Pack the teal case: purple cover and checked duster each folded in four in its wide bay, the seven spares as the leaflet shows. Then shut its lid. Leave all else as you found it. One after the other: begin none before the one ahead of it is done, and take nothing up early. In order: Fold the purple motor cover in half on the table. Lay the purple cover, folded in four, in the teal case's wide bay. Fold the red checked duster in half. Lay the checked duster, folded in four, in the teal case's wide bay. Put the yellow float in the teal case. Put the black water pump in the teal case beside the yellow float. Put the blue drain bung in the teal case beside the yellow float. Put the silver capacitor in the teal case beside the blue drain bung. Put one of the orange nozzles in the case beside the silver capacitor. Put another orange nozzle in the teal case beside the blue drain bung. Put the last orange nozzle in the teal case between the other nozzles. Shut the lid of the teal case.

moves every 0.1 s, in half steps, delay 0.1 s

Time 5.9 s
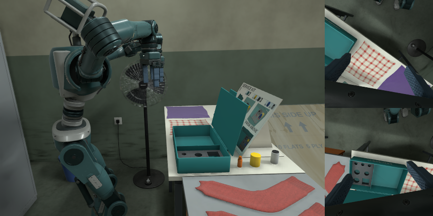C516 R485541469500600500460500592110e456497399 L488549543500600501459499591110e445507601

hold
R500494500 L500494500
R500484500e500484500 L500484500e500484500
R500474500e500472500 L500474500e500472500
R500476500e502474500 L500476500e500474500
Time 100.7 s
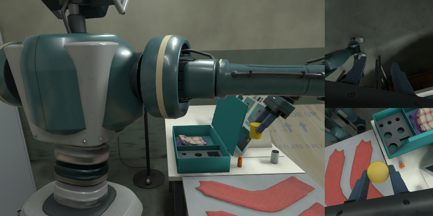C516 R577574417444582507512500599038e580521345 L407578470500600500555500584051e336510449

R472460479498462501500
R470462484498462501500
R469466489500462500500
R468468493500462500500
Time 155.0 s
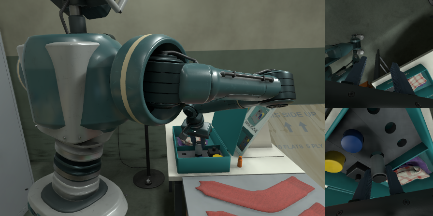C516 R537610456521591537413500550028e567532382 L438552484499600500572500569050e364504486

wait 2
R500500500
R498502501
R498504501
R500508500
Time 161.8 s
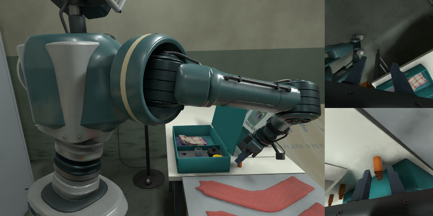C516 R574619441455583533441500420032e571536364 L438552484499600500572500569050e364504486

R500500500500500500493
hold
R500500500500500500493
hold
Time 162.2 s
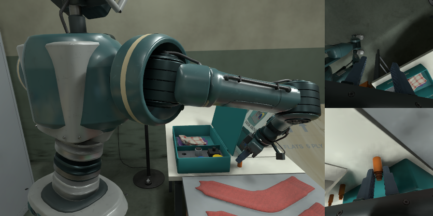C516 R574619441455583533441500420018e571536364 L438552484499600500572500569050e364504486

R502496499
R510482493
R519466486500500500494
R522460483
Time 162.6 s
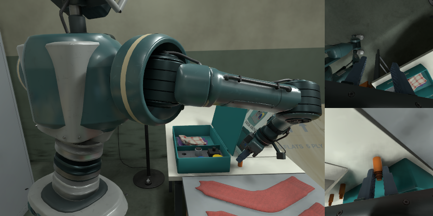C516 R575618440455583533441500420016e572535364 L438552484499600500572500569050e364504486

R522458483e506476481
R522458483e505472484
R521460484
R513476490
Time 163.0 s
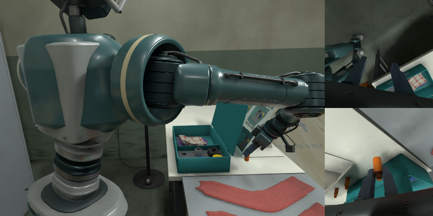C516 R580609437455583533440500420016e573530359 L438552484499600500572500569050e364504486

R505492496
hold
hold
R477492462500508500500
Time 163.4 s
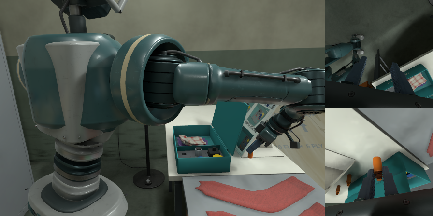C516 R581606435455583533440500420016e573528358 L438552484499600500572500569050e364504486

R452484429500514500500
R432478419500516500500
R420476433501516502500
R408476457500516503500e483478418
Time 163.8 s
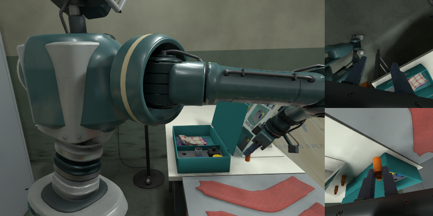C516 R573603424458583537434500425016e573525341 L438552484499600500572500569050e364504486

R399472478500516503500
R396472505498516501500
R402474529500514503500
R412478556500512503500
